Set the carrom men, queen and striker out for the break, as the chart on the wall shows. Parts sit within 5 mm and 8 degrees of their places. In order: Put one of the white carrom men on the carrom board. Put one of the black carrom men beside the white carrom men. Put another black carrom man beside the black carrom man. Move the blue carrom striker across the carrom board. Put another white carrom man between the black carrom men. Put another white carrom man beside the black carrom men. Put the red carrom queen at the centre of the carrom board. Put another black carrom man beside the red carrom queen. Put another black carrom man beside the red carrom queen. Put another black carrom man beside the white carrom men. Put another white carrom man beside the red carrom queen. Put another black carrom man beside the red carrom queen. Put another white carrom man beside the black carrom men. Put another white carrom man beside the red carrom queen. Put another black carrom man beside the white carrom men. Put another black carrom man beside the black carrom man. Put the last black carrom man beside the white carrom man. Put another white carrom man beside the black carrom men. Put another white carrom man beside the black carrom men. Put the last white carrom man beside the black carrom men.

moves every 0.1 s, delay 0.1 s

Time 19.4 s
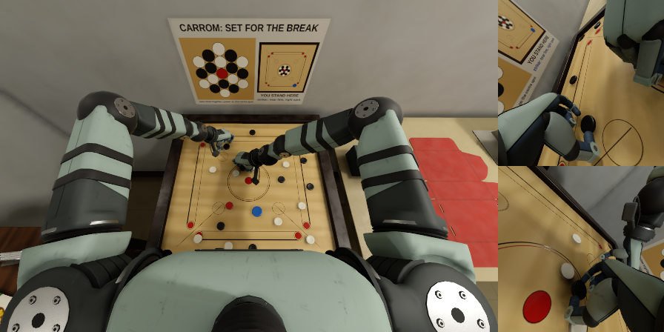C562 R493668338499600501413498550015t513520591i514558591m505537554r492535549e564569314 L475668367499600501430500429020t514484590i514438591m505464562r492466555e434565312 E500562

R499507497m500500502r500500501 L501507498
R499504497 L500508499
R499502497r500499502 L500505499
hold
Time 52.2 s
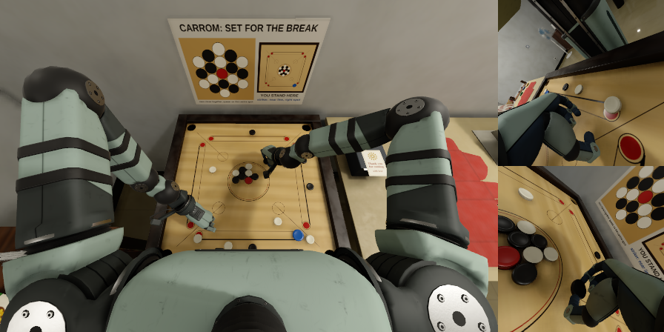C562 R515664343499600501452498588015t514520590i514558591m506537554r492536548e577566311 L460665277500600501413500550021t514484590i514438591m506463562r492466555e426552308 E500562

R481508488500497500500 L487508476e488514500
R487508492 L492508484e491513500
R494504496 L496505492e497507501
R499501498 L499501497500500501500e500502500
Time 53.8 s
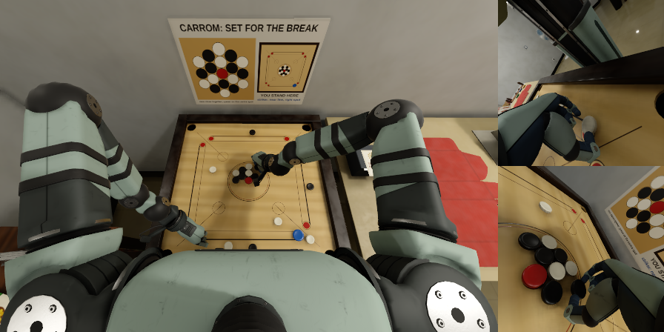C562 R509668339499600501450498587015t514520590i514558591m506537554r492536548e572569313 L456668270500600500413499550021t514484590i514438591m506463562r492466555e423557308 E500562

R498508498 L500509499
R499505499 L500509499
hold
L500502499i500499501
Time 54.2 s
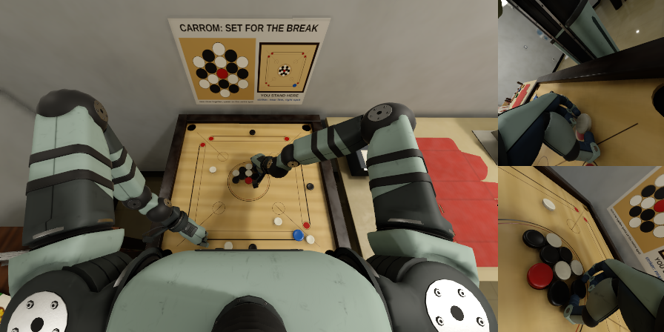C562 R508671339499600501450498587015t514520590i514558591m506537554r492536548e571571313 L457671270500600500413500550020t514484590i514439590m506463562r492466555e422561309 E500562

hold
R501501499 Lt499499501
Rt499502500 Li500500502
Rt500501500i500499500 Lt500495500i500504501
Rt500499500i500501500 L499503500
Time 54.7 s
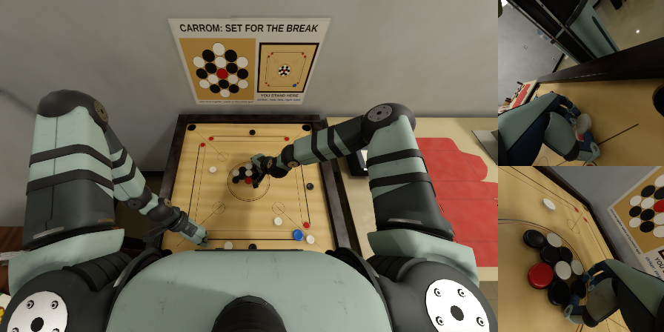C562 R508671339499600501450498587015t514520590i514558591m506537554r492536548e571571313 L457671270500600500413500550019t513483590i514439591m506463562r492466555e422561309 E500562

L499503500500500501500i500504501
Rt500498500i500501500 L499502500t501500500i500500501
Ri500501500 L499498500t500497500i500502500m500500498r500500498
R501500500t500497500i500503500 L499493501m500500497
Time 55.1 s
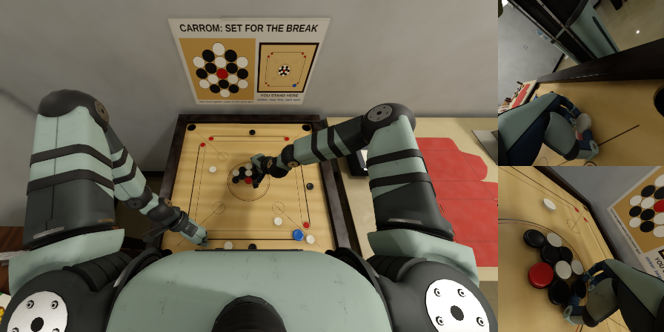C562 R508671339499600501450498587017t514519590i514559590m506537554r492536548e571571313 L457671270499600500413500549016t514481590i514442591m506463562r492466555e423560309 E500562

R506499501i499503501 L502489503500499500500t500496499i501504499r500500497
R512499502t499497500 L506487507500498500500t500496499m500500497
R515499500i499502501 L511487512500496500500i501505499m500500497r500500498
R515499497t500500501 L514489516500495500500r500500498
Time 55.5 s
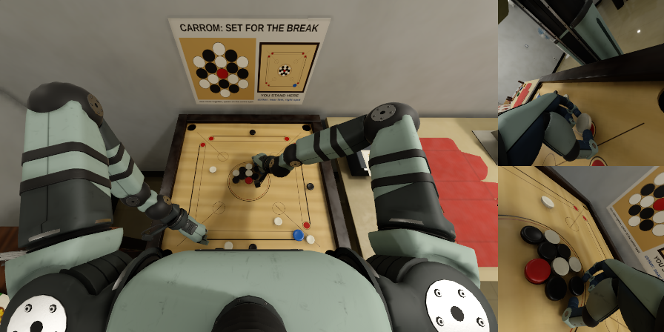C562 R512670340499600501450498587021t514516590i514562591m506537554r492536548e575570312 L458667272499600500412499548015t514480590i515442591m506463558r492466552e424554308 E500562

R513499492t501501500 L516493518500494500500m500500497r500500498
R509499489 L517497520500494500500
R501500491t500501500 L517499521501494500500r500499498
R495500494i500499500m500500502r500499501 L517500521501493499500
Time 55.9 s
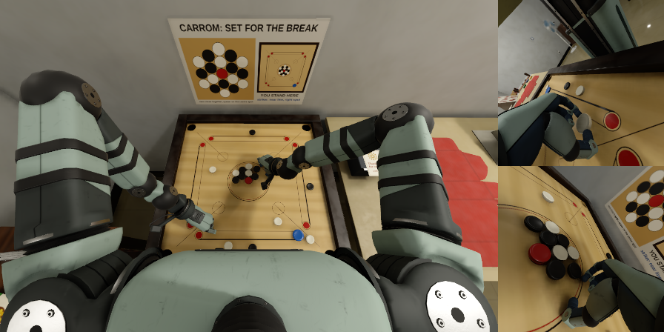C562 R516670337499600501450498587021t514517590i513563591m506537554r492536548e577569311 L465664281499600500408499540015t514480591i515442591m506463555r492466550e428551308 E500562

R493500495m500499503r500499503 L516500521500493499500
R494499495 L516500521500493500500
R497496497i500499500 L517500521501493500500
R502492500500499500500 L517500521501493500500
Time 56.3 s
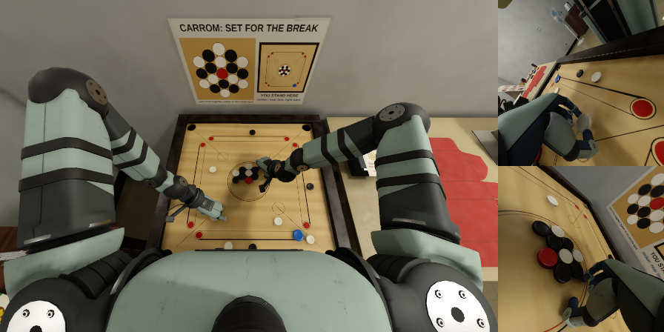C562 R514670335499600501450499587020t514517590i514562591m506536557r492535551e576569312 L472664290499600500404499530015t514480591i515442591m506463555r492465549e431551309 E500562

R510489503500498500500m500500502r500500502 L517500521500494500500
R518488505500497500500t500499500m500500504r500499503 L517499520500494499500
R528488508500496500500i500501500r500499503e526488489 L517499520500493499500
R537491511500494499500m500500503r500500503e532491485 L517500521500493500500
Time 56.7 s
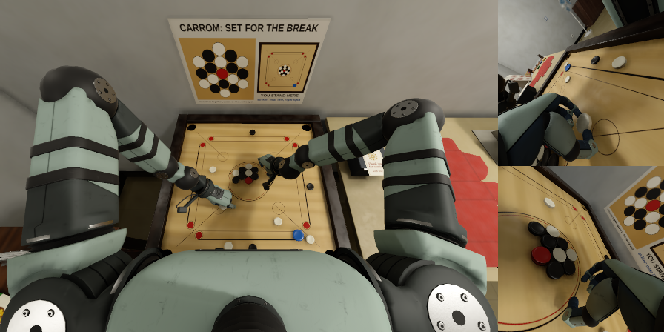C562 R519666337499600501447499585020t514517590i514562591m506536560r492534553e583564309 L479664300500600500402500520015t514480591i515442591m506463555r492465549e434551310 E500562

R543495513500493500500r500500502 L517500521501494500500
R547498515500492500500 L517499521501493500500
R547499515500492500500m500500501 L517500520500493500500
R546499514500492500500 L516500520500494500500
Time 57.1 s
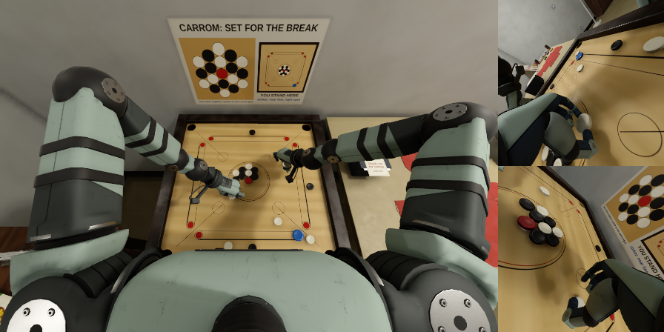C562 R538664343500600501438499578021t514516590i514562591m506536562r492534555e597562301 L487664310500600500400500510015t514480591i515442591m506463555r492465549e438552311 E500562

R542502513500493500500 L514502518501494500500
R537505511500494500500 L512505516501495500500
R527507508500496499500 L509508511500496499500
R518507505500497499500 L505508507
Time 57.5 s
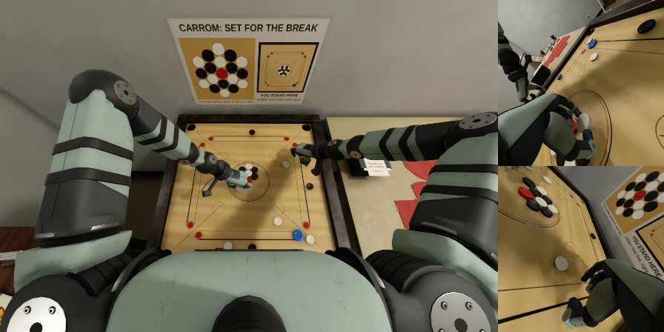C562 R556665349500600501430499572021t514516590i514562591m505536562r492534555e602563297 L493666318500600501400500502015t514480591i515442591m506463555r492465549e441555312 E500562

R509504502 L502504504
hold
L499500499501499500500
hold
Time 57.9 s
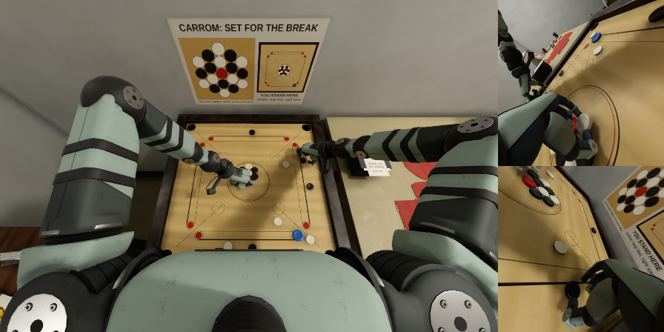C562 R559667350500600501429499570021t514516590i514562591m505536562r492534555e602563297 L494668319500600501400500500015t514480591i515442591m506463555r492465549e441557312 E500562

L499499499500500500500
hold
hold
hold
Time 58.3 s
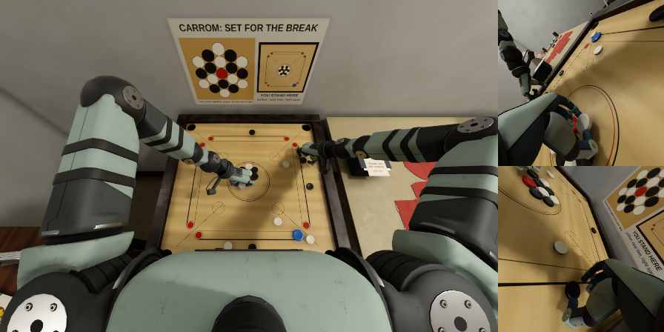C562 R559667351500600501429499570021t514516590i514562591m506536562r492534555e602563297 L494668319500600501400500500015t514480591i515442591m506463555r492465549e441557312 E500562

hold
R498499499
L498500498
R498499498
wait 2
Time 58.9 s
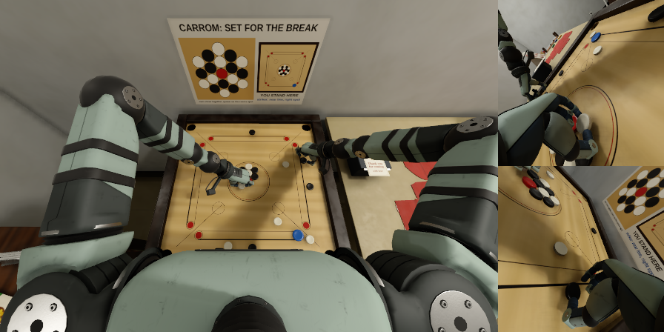C562 R559667350500600501429499570021t514516590i514562591m505536562r492534555e602563297 L493668319500600501400500500015t514480591i515442591m506463555r492465549e441557312 E500562

hold
R500502499 L500503501
R501506498500500501500 L500507503500500501500
R500508498 L500507502
R500509499e500511501 L500505500
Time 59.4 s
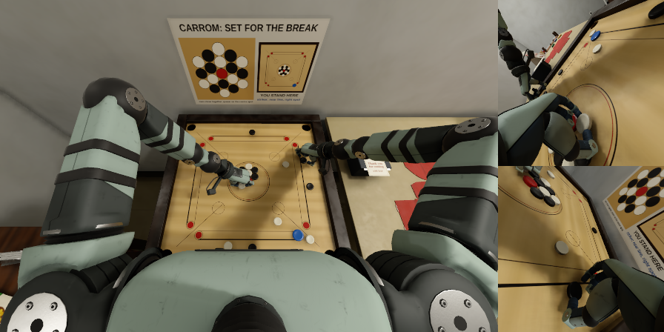C562 R559669350499600501429499571021t514516590i514562591m505536562r492534555e602565297 L494670320499600501400499500015t514480591i515442591m506463555r492465549e442559313 E500562

hold
R500502498
hold
L499500499
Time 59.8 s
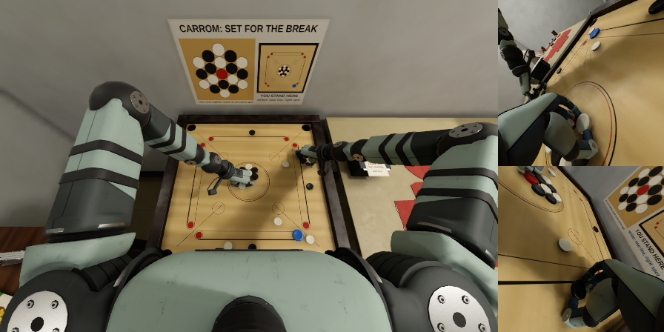C562 R559671351499600501429498570020t514516590i514562591m505536562r492534555e602567298 L494671320499600501400499500015t514480591i515442591m506463555r492465549e442560313 E500562

Rt500502500i500499501 Lt501497500i500503499m500499499r500499499
Rt500505500i500496501 Lt500499500i500501500m500499500r500500499
R500502498499500499500 L499500499499500499500t500501500i500499500m500501500r500501500
Ri500496501 Lm500501501r500501501
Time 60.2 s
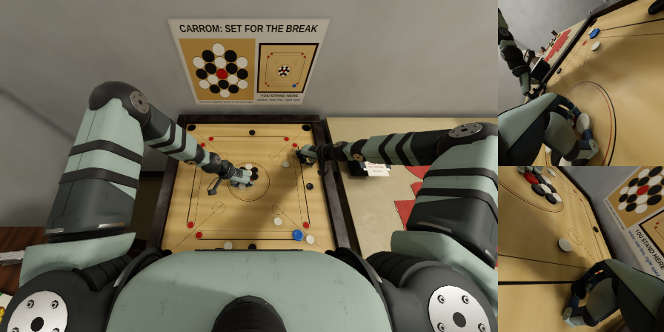C562 R559671351499600501429498570016t514519590i514559591m505536562r492534555e602567298 L494671320500600500400500500016t514481591i514441591m506463555r492465548e442560313 E500562

Rt500499500i500500501 L499500500500500500500t500501500i500499500r500500501
R501498498t500501499i500498499m500500498r500500498 Lt500502500i500499500
R500493497t500502499i500497499m500500497 L500500498t500503500i500498500
R495489497500497500500t500504499r500500497 L498499493t499503500i500497500
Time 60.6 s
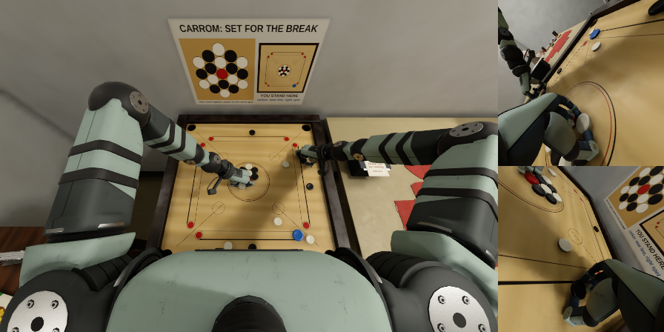C562 R559670350500600501429499571016t514519590i514559591m506536561r492534554e602566297 L494671320500600500400500500018t514482591i514440591m506464555r492465549e442560313 E500562

R490487494500494500500i500496499m500500497 L496498487t499503500
R485486492500491500500m500500497r500500498 L492498485t500501500
R481487489500489500500r500500498 L489499486t500499500m500500503r500501503
R478492488500487500500t500504499m500500497r500500498 L487500490i499500500m500500505r500501504
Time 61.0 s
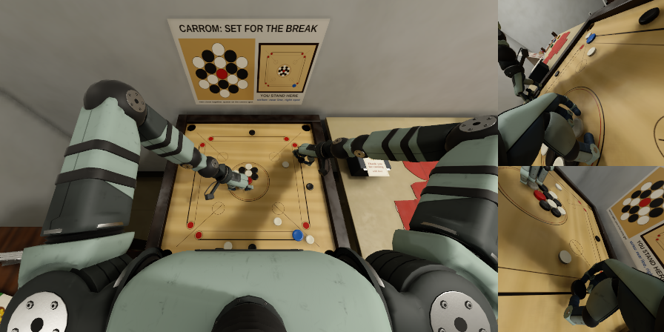C562 R553664347499600501421499561015t514520590i514558591m506536557r492534552e601562297 L491671314500600500400500500022t513485591i514438591m506464556r492465550e440559313 E500562

R476497487500485500500r500500498 L487500496m500500505r500501505
R475500487500484500500 L491499502m500500504
R475500487500485500500 L497499506r500500502
R476499486500485500500m500501499r500501499 L500500507m500500502r500500501
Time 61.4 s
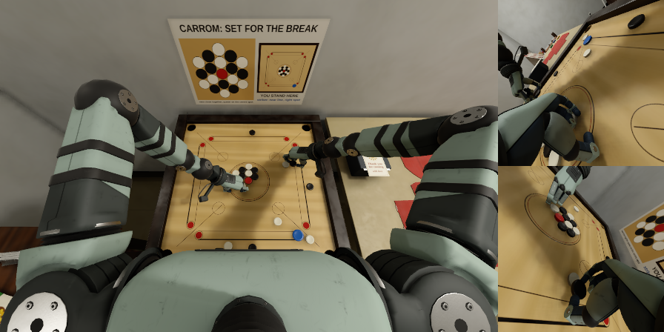C562 R543664341499600500409499541015t514520590i514558591m506536555r492534550e596560301 L487671315500600500400500500020t513483591i514438591m506464561r492466554e438559312 E500562

R476499486500485500500 L500499506r500500501
R476499486500485500500 L500496502
R475499486500485500500 L499492498
R475499486500485500500r500501499 L499490490500502500500
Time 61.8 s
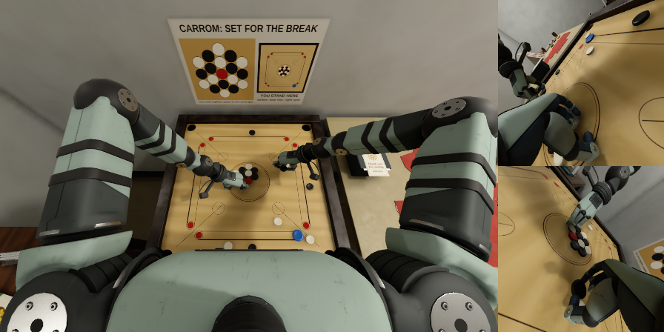C562 R532664335500600500402499519015t514520590i514558591m506537555r492535549e589559305 L487669316500600500400500500020t513483591i514438591m506464562r492466555e438557312 E500562

R475499486500485500500 L498488482500505500500
R476499487500485500500e484502508 L497489473500508500500e496490497
R476499487500485500500 L497491465500510500500e499492498
R476500486500485500500 L497495459500511500500e501496499
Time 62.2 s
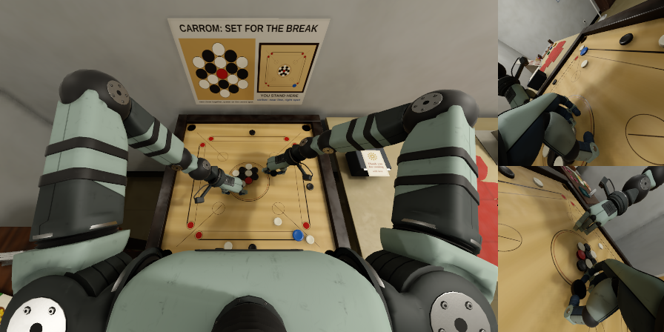C562 R522664330500600500400500496015t514520590i514558591m506537555r492536548e582559309 L487665305500600500401500511020t513483591i514438591m506464562r492466555e437553311 E500562

R475500487500485500500 L496498456500512500500e504499501
R476500487500485500500 L495500454500513500500
R476499486500485500500 L496500454500513500500
R476499486500485501500 L496500455500513500500
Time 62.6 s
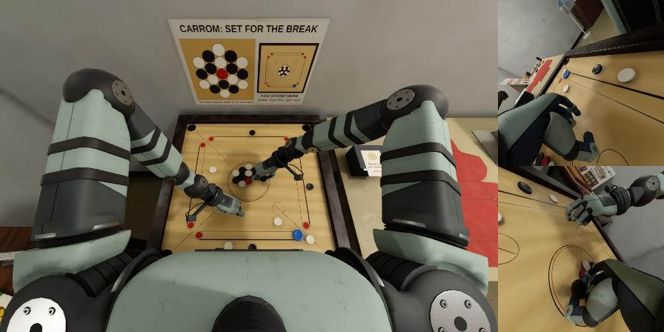C562 R511664324500600500404500474015t514520590i514558591m506537555r492536548e572560312 L485665286500600500404500529020t513483591i514438591m506464562r492466555e440554312 E500562

R476499487500485501500 L496500455500513500500
R478502488500486500500 L497502459500512500500
R482505490500489500500 L497505465500510500500
R487508492500492500500 L498508473500507500500
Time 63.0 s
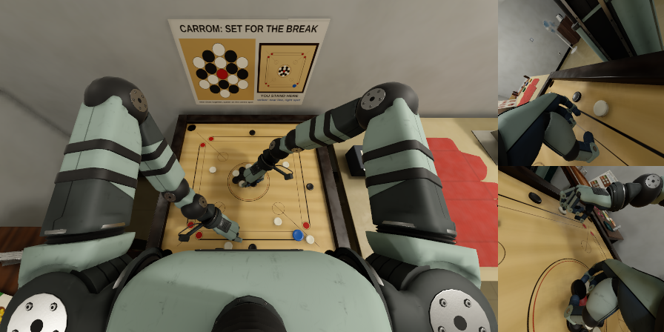C562 R502666319499600500411499454015t514520590i514558591m506537555r492536548e562561314 L484666269500600500411500546020t513483591i514438591m506464562r492466555e443560313 E500562

R491508494501494500500 L499508482500505500500
R495505496 L499505490
R499501498500499500500
hold
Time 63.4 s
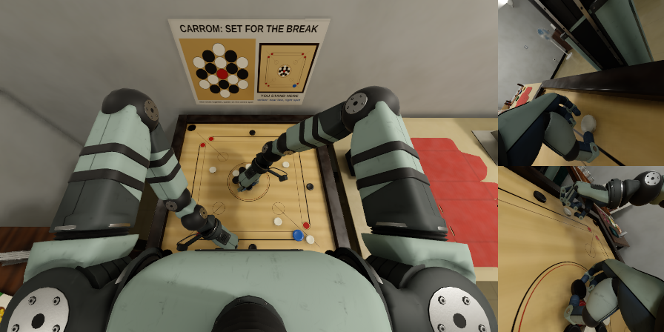C562 R499668317499600500414499449015t514520590i514558591m506537555r492536548e558563315 L483668264500600500413500550020t513483591i514438591m506464562r492466555e444564314 E500562

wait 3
R501500500
R502500500 L501500500
hold
hold
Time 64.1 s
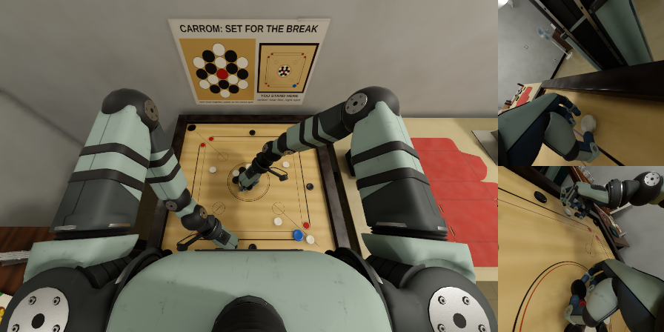C562 R500668317499600500414499449015t514520590i514558591m506537555r492536548e558563315 L484668264500600500413500550020t513483591i514438591m506464562r492466555e445564314 E500562

hold
R499504499 L500502498
R498508499 L500505497500500501500
R498507500 L500508498
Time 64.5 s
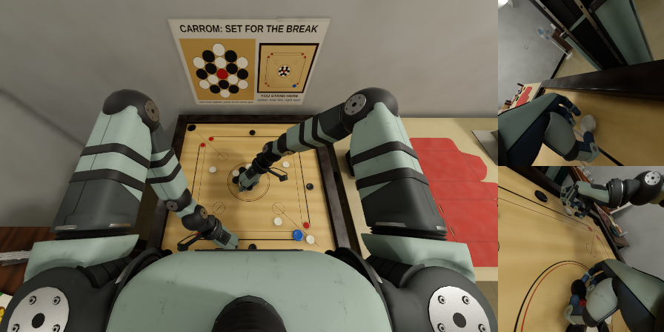C562 R500670317499600500414499449015t514520590i514558591m506537555r492536548e558565315 L484669264500600500413499550020t513483591i514438591m506464562r492466555e445565314 E500562

R498505501 L500509499
L500506499
hold
hold
Rt500501500i500498500 L500502499t501497500i500503501
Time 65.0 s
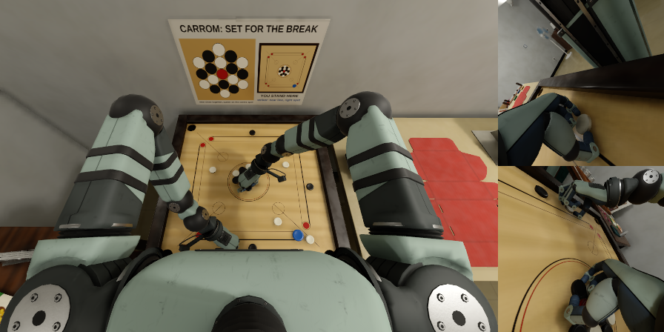C562 R499671318499600500414499449015t514520590i514558591m506537555r492536548e557566315 L484672264499600500413499550020t513483590i514438591m506464562r492466555e445568314 E500562

Rt500500499i500499500 L500503499501500500500t501495500i500504501
Rt500499500i500501500
L498502500t501498500
Rt500499500i500501500 L498498500t501500500i500501500
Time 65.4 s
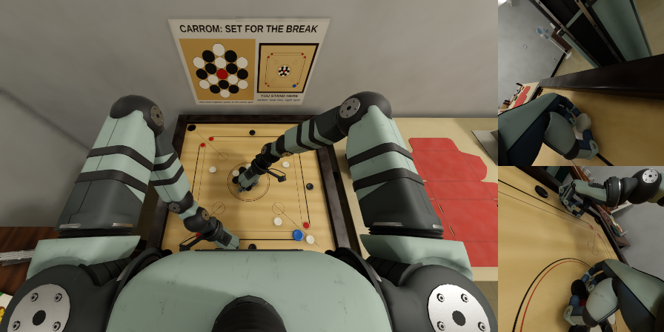C562 R499671318499600500414499449016t514519590i514559591m506537555r492536548e557566315 L484672263500600501413500550015t514480590i514441591m506464562r492466555e445568314 E500562

R500499500t500498500i500502500 L499493501t500498500i500503500m500500498r500500498
R500496500t499497500 L501489506t500498499m500500497
R501493498i499502500 L501487513t500496499i501504499r500500497
R505489492500499500500t500499500m500499503r500499502 L502487522t500496499i501504499m500500497
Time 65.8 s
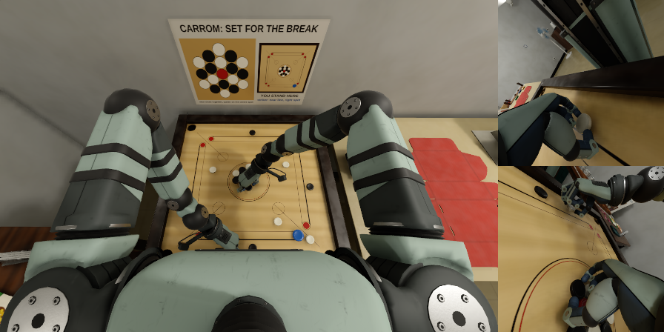C562 R499670318499600500414499449020t513517590i514561591m506537555r492536548e557565315 L484668266499600501413499550015t514480590i514442591m506464560r492466553e445562313 E500562

R511488486500497500500m500500505r500499504 L502489529m500500497r500500498
R517488479500495500500m500500505r500498505 L502493534i500504499r500500498
R522489472500494500500i500500501m500500505r500499505 L503497537m500500497r500500498
R525493468500493500500e515488496 L503499538
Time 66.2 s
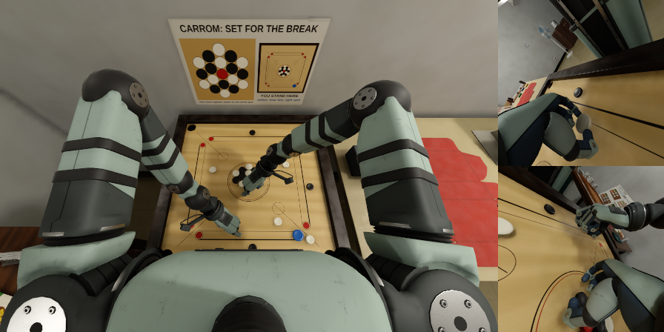C562 R506665309499600501417500444020t514517590i514562591m506537560r492534553e561557314 L485665281499600501413499550015t514480590i514442591m506464557r492466551e445552312 E500562

R527497465499492500500e516491496 L503500538500500499500r500499498
R529499464499492499500r500500501 L503500538
R528500464500492500500 L503500539m500499499
R525503468500493500500 L503500538
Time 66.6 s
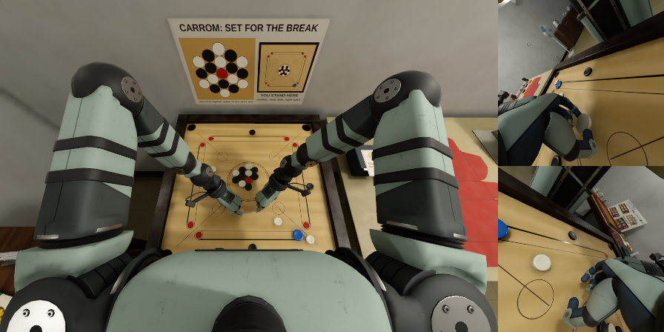C562 R519664294499600500424500435020t514517590i514562592m506537562r492534555e567553312 L486664299500600501413500550015t514480590i514442591m506464555r492465549e444551311 E500562

R522505473500494500500 L503500537r500499499
R516507479500495500500 L502503534
R511508485500497499500 L502506528
R506505492500498499500 L501508521
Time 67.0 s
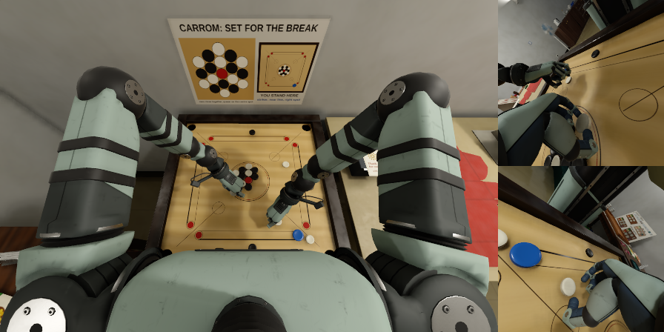C562 R526667286500600501429500429020t514517590i514562592m506537562r492534555e569555312 L487665314500600500413500550015t514480590i514442591m506463554r492464548e444554312 E500562

L500508514
L500504506
L500501501
hold
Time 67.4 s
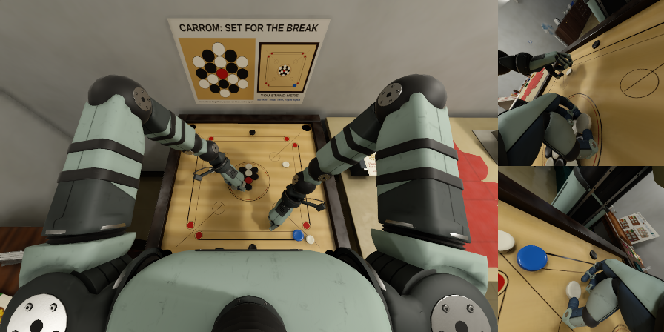C562 R527667285500600500430500429020t514517590i514562592m506537562r492534555e569555312 L487668318500600500413500550015t514480590i514442591m506463554r492464548e445557313 E500562

hold
hold
hold
R499500499
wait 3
R500503498 L500503499
R500506498 L500507499
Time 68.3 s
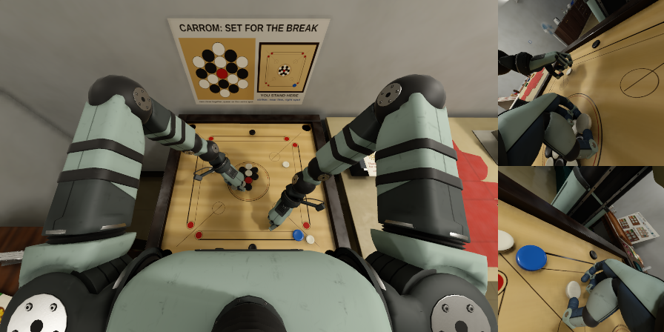C562 R526668285500600500430500429020t514517590i514562592m506537562r492534555e569556312 L487668318500600501413500549015t514480590i514442591m506463554r492464548e445557313 E500562

R500508498 L500508500
R500509499 L501506501
R500506499
R500502499500500500500 L500500500
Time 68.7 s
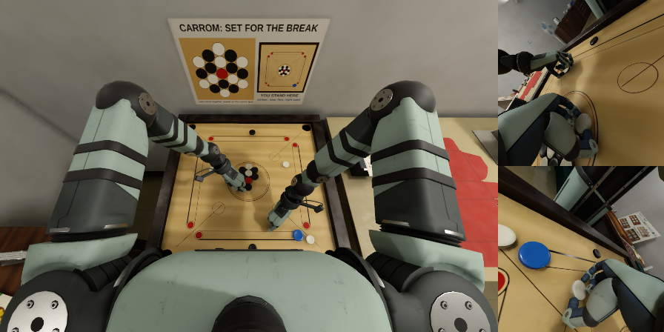C562 R526671284500600500430500429020t514517590i514561591m506537562r492534555e569559313 L487671318500600501413500550015t514480590i514442591m506463554r492464548e445560313 E500562

Ri500501501
hold
R500502500500500500500t500501500i500499501 Lt500497499
Rt500505500i500496501 L500500500499500501500t500499500i500501500
Lt500501500i500499500
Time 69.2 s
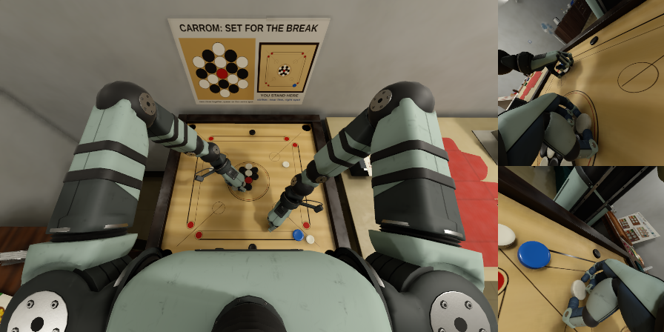C562 R526671285499600500430499429018t514518590i514560590m506537562r492534555e569559313 L487671318500600500413500549015t514480591i514442591m506463554r492464548e445560313 E500562

Ri500496501 L500500499
Rt500500501i500500501 Lt500501500i500499500
Rt500502500i500498500m500500498r500500498 Lt500502500i500499500
Rm500500497 L500499499t500503500i500497500
Rt501504499i501496499r500500497 L500496499
Rm500500497 L501493498m500500501r500500501
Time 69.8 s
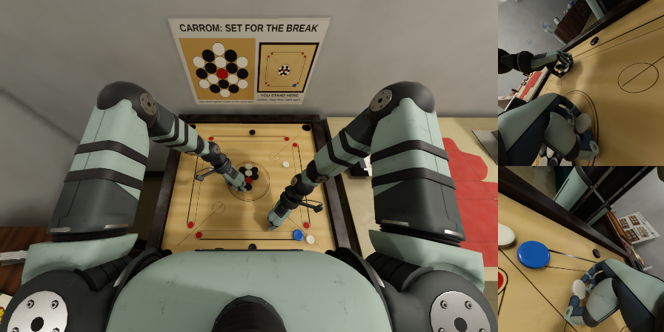C562 R526671285499600500430499429015t514520590i514558591m506537560r492534554e569559313 L487671318499600500413500550020t514483591i514439591m506463554r492464548e446560313 E500562

R501502499 L503489491501501500500m500501504r500501504
Ri500496500m500500497r500500498 L505487481500503500500m500500505r500501505
L509488471500504500500m500500505
L512490463500505500500m500500504r500501504
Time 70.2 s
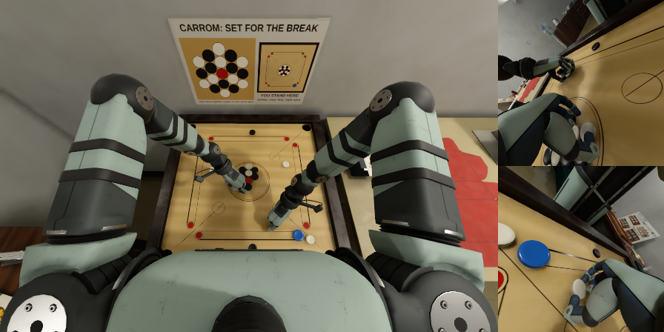C562 R526671285499600500430499429015t514520590i514558590m506537557r492534551e569559313 L489666313499600500415499552021t514484591i514438591m506463558r492465552e448554312 E500562

R501502499t500503500m500500498r500501498 L514493456500506500500e511492498
L515497453500506500500m500500502e513498499
L514500452500506500500e518500499
L514500451500506500500e523502498
